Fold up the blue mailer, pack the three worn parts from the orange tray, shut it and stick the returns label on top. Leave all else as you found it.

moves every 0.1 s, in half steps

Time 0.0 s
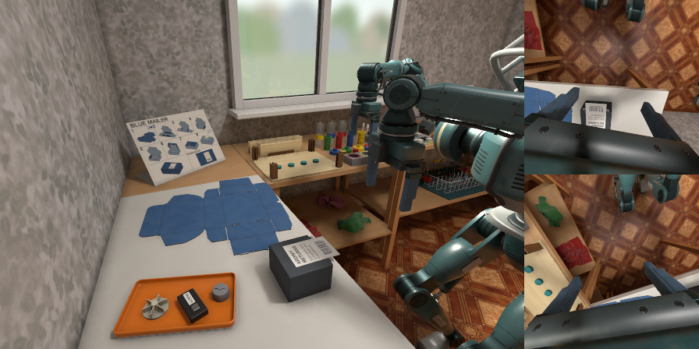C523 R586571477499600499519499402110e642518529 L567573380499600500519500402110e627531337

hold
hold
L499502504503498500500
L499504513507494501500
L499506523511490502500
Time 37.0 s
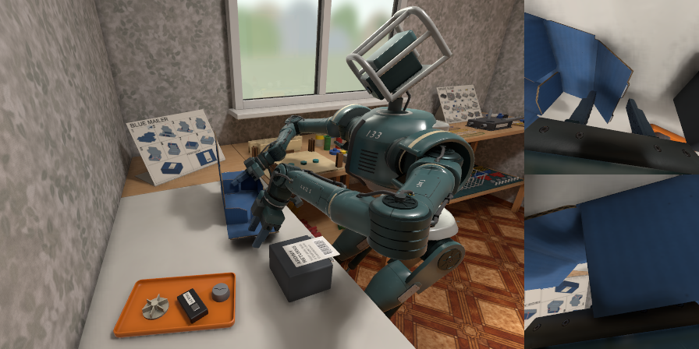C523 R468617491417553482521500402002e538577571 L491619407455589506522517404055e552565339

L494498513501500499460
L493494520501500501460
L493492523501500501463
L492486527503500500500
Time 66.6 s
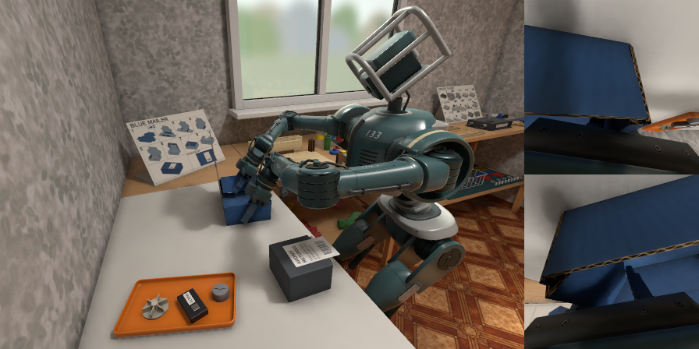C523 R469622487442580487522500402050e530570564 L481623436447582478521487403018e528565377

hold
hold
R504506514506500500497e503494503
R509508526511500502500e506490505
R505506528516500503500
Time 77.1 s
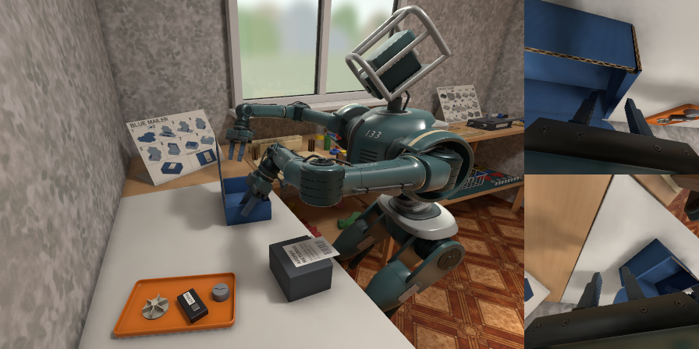C523 R469603518480591463589500454036e545563576 L481611436443580482522494403054e530560374

L503400454502500494500e524448455
L503448418504502490500e536478425
L503492388505502488500e552504399
L500512370506500487500e563518393
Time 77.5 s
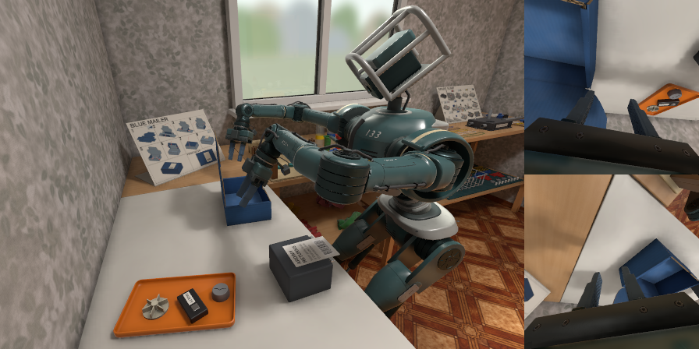C523 R469603518480591462589500454036e545563576 L481598420447584485521495402060e537554359

L496508368505500488500e567514407
L492504370505500491500e569510419
L491504372504500493500
L492504370504500493500
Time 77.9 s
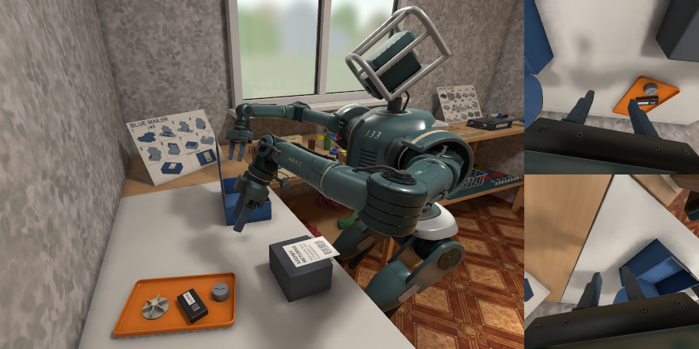C523 R469603518480591463589500454036e545563576 L480599393453588488520498402060e552557341

L492506370502500491500
L492512376502500491500
L493522390504500493500
L496544432e531516480
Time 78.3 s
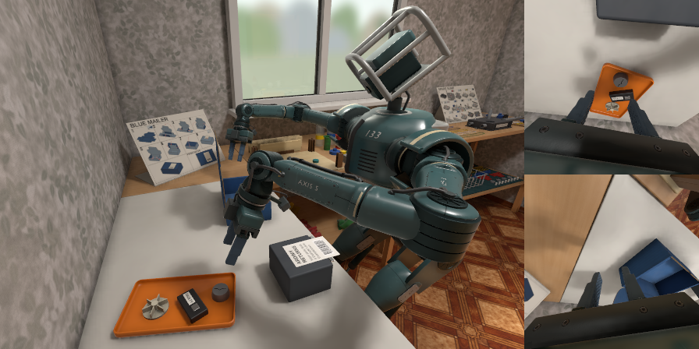C523 R469603518480591463589500454036e545563576 L479602367458590491520499402060e564561331

L498558472e512512492
L501544496e501512499
L500518500e500504500
L500500500500500500500e500498500
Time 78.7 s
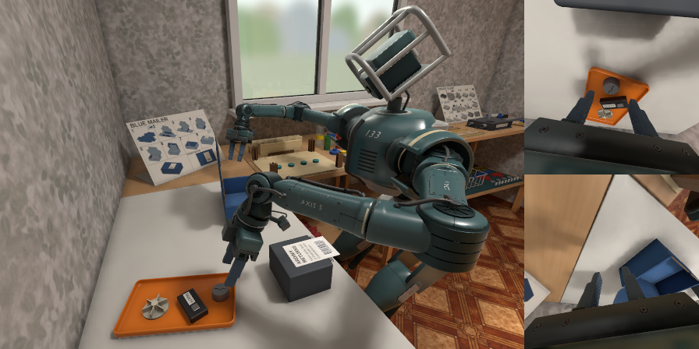C523 R469603518480591463589500454036e545563576 L478610363459591491520499402060e565563330

Le500500500
hold
hold
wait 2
L501498501
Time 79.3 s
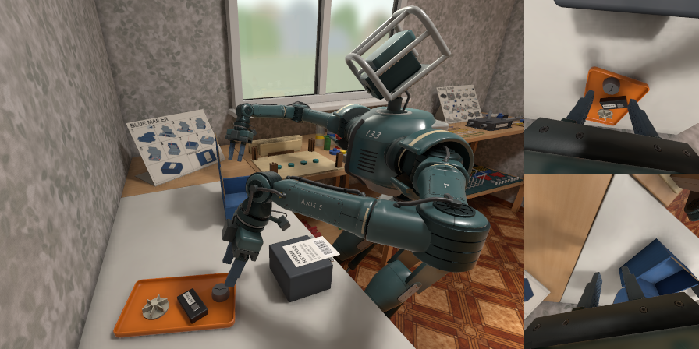C523 R469603518480591463589500454036e545563576 L478610363459591491520499402060e565563330

hold
hold
hold
L490524499500502500500
L480548498
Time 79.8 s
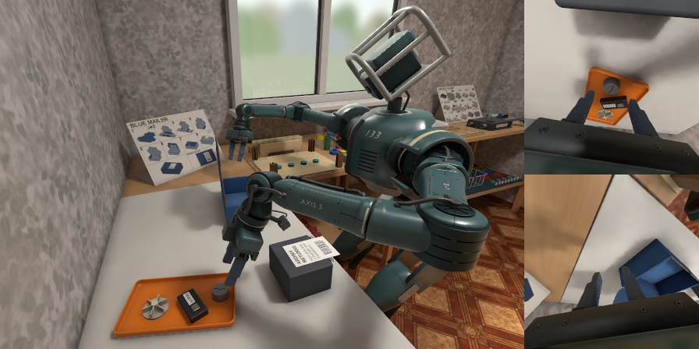C523 R469603518480591463589500454036e545563576 L478611364459591491520499402060e565563330

L477558499
L479548497
L483538498
L489528498
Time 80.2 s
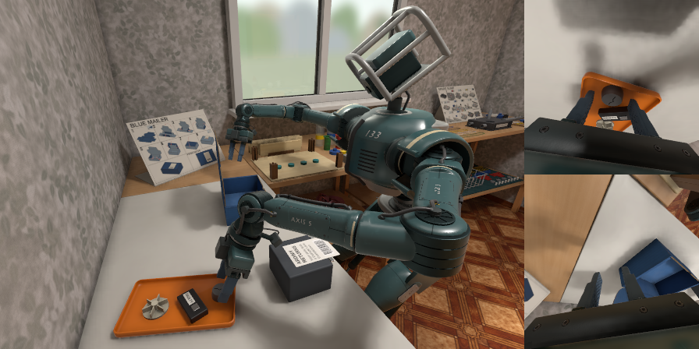C523 R469603518480591463589500454036e545563576 L473621363459591491519499402060e562567332

L494514498
hold
hold
hold
L500500500500500500466
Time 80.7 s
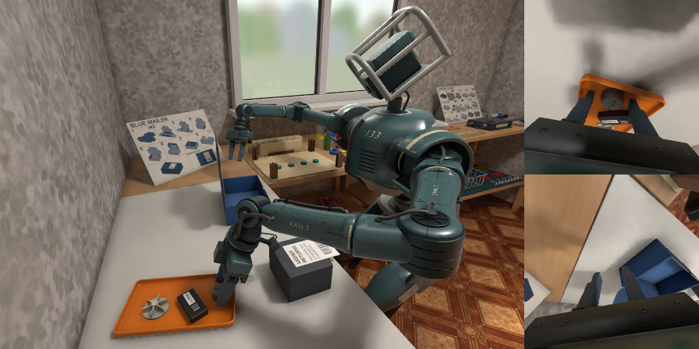C523 R469603518480591463589500454036e545563576 L473623363459591491519499402060e561568333

hold
hold
hold
hold
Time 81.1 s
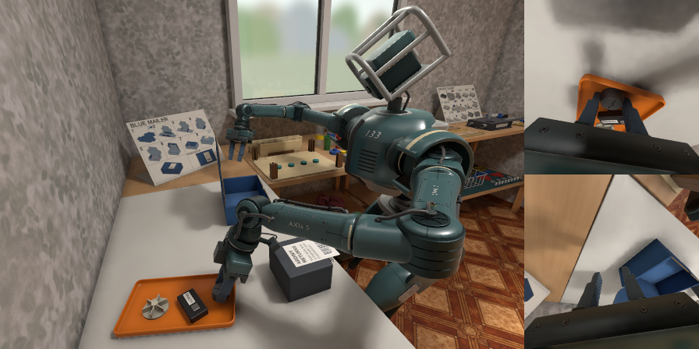C523 R469603518480591463589500454036e545563576 L473623363459591491519499402038e561568333

hold
L500498500
L499492501
L499462501
L499416501
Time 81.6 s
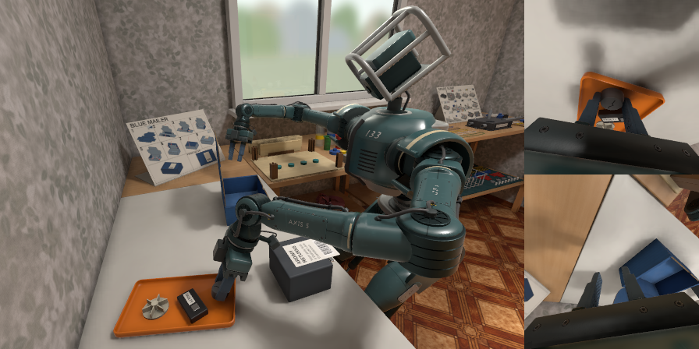C523 R469603518480591463589500454036e545563576 L472620363459591491519499402038e561567333

L502384504500502500500e503454500
L505376512500508500500e500450503
L515398540500520500500e499460504
L529436579499538499500e495478506
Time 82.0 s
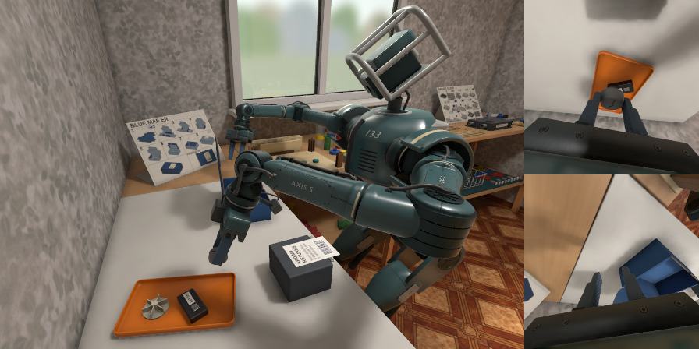C523 R469603518480591463589500454036e545563576 L474597367458591494512500401038e561558333

L541472611499552499500e496488504
L546490620501558499500
L549496623503560500500
L549498623503560500500
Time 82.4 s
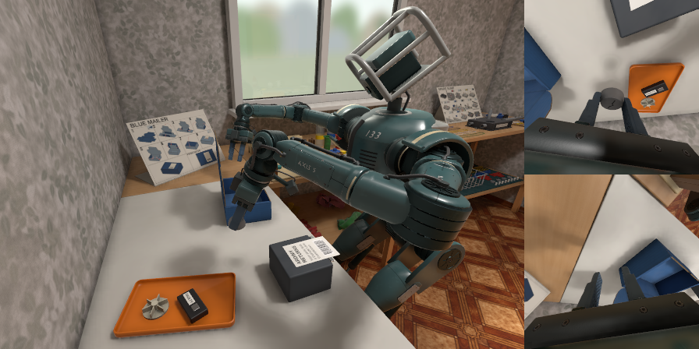C523 R469603518480591463589500454036e545563576 L483593391459591510473499404038e559557335

L549498623501560499500
L549498623501558499500e464494529
L542500625501558499500e454492540
L528498626500554500500
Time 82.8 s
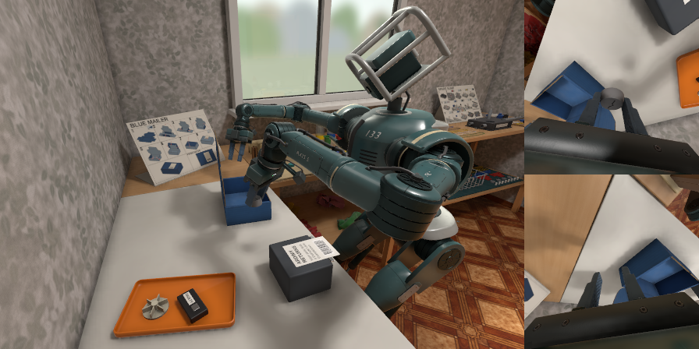C523 R469603518480591463589500454036e545563576 L493592417468591526435499424038e552556341

L508500627500548500500
L488500625503542500500
L475500625503538500500e435500592
L468500624501536501500e441498600
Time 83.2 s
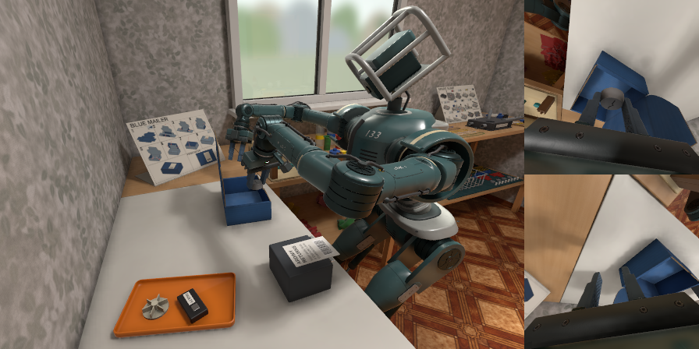C523 R469603518480591463589500454036e545563576 L492592443478591536414500448038e537556358

L466500623501536501500e447500608
L468500621500534500500e455504618
L470512612501532501500e466510611
L474536599500528503500
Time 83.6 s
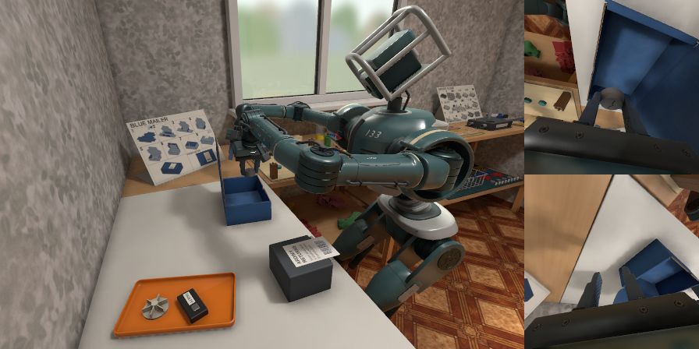C523 R469603518481591463589500454036e545563576 L486593469488591540404500472038e528557382

L480562568500520503500
L489584533500510500500
L493596507
L499598499
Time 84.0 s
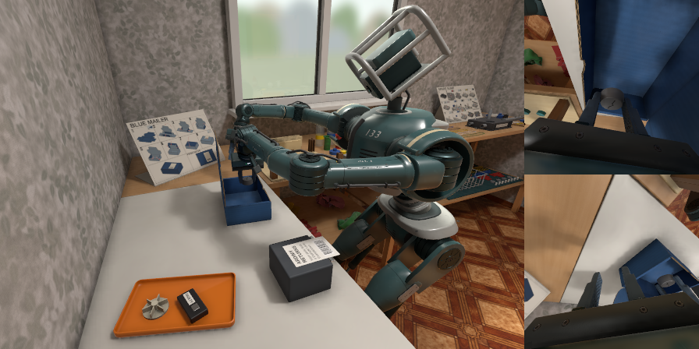C523 R469603518480591463589500454036e545562576 L483609478492591541402500481038e526566392

L501586499e502540494
L501564499e501526499
L499538499
L499516499
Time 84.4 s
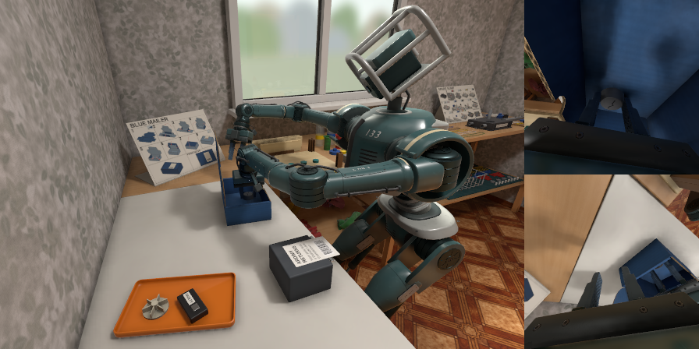C523 R469603518480591463589500454036e545562576 L483623478492591541402500481038e526573391

hold
hold
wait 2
L500500500500500500516
hold
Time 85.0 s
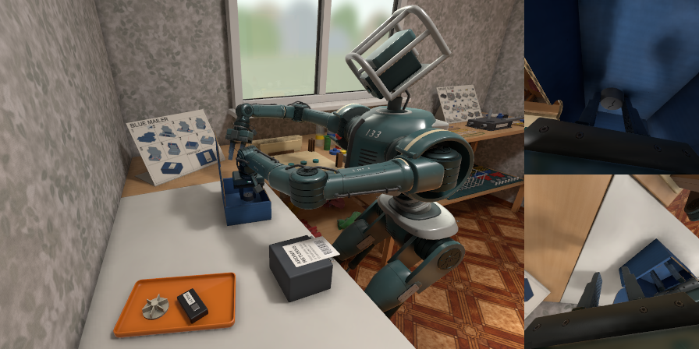C523 R469603518480591463589500454036e545562576 L483624478492591541402500481038e526573391

hold
hold
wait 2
L500496500
L500492500
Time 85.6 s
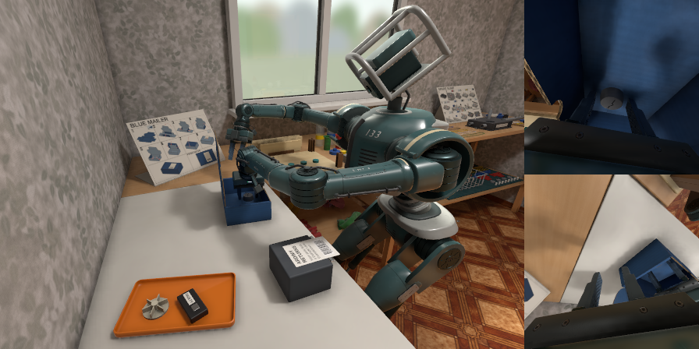C523 R469603518480591463589500454036e545562576 L483623478492591541402500481054e526573391

L500462500
L499418499
L501386490
L507382474500498500500e504438474
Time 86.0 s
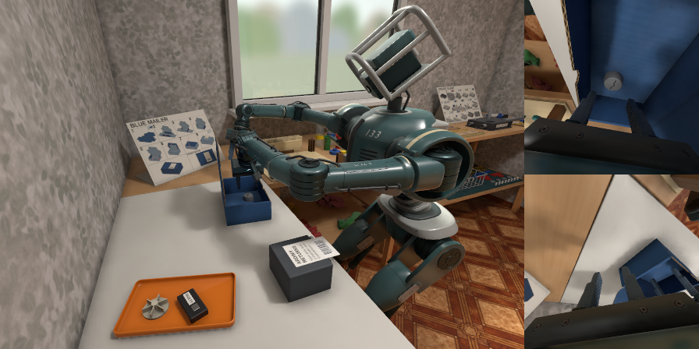C523 R469603518480591463589500454036e545562576 L483609477492591541402499481054e526566390

L515412444500494500500e511452443
L523456408500492500500e520476408
L527490385500490500500e531498386
L531502378500490500500e541504384
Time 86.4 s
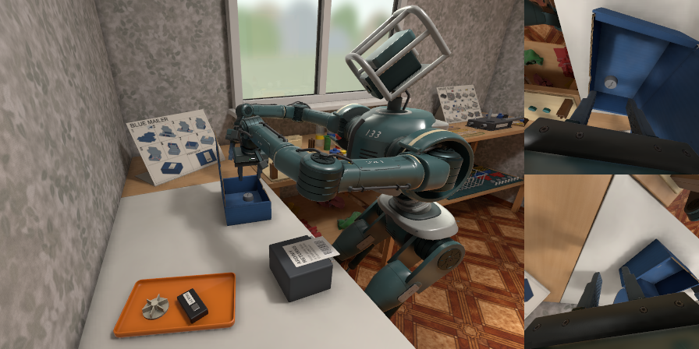C523 R469603518481591463589500454036e545563576 L487597460489591541403499476054e530560373

L534506377500490500500e551510385
L532508376500490497500e560514390
L526508374500490497500e565508402
L518510374499490499500
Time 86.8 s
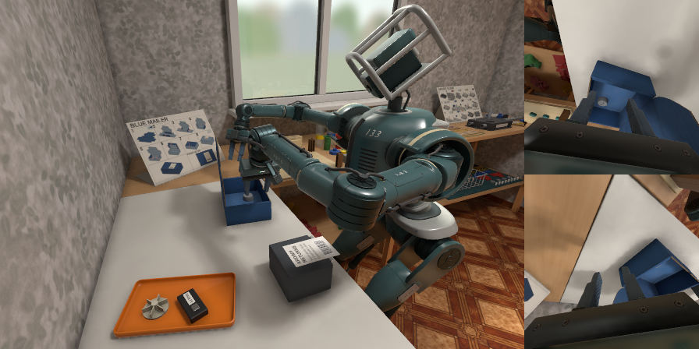C523 R469603518481591463589500454036e545563576 L494598434486591540405499468054e542561351

L498506375499488499500
L474504378500488500500
L454504382500486500500
L448504384499486499500e531504474
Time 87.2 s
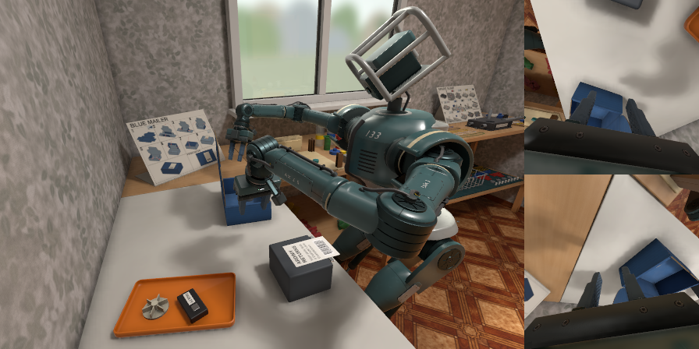C523 R469603518480591463589500454036e545563576 L490599409482591539408499460054e554564338

L445502384499486499500e524498481
L445504384500486500500e516498488
L443504386500486500500
L443502386499486501500
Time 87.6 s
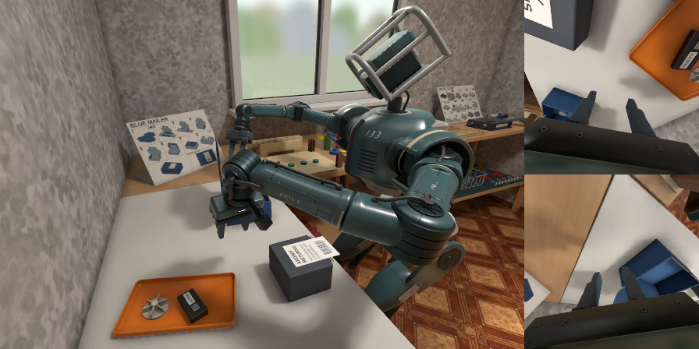C523 R469603518480591463589500454036e545563576 L478599384479591537413500451054e557564336

L445502387497486500500
L445502384497486500500
L447508391500488500500
L450516397499488501500
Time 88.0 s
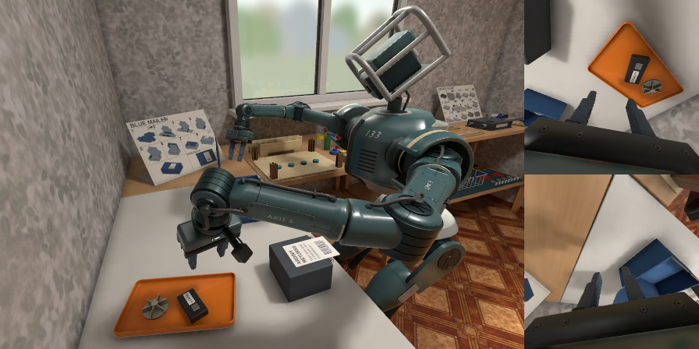C523 R469603518480591463589500454036e545563576 L468599363476591534417500444054e553564338

L461534423499490501500
L479554460e485512511
L492554488
L499528499
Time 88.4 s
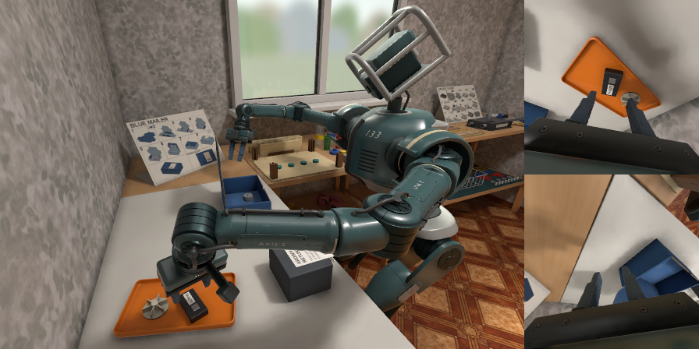C523 R469603518480591463589500454036e545563576 L461609350474591533420499440054e550567342

hold
hold
hold
L497524513500498500500
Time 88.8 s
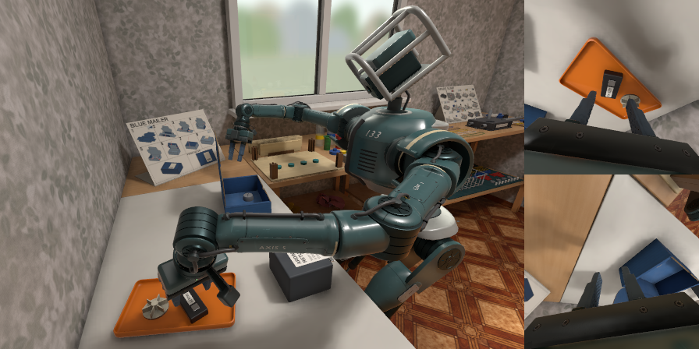C523 R469603518480591463589500454036e545563576 L461610350474591533421499439054e550567342

L494546522500496500500
L492556525
L488548519
L490538515
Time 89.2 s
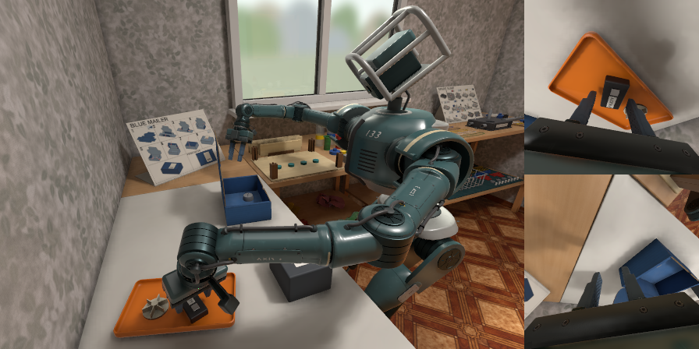C523 R469603518480591463589500454036e545563576 L459621355473591533422499438054e549572343

L494528510
L496516504
hold
hold
hold
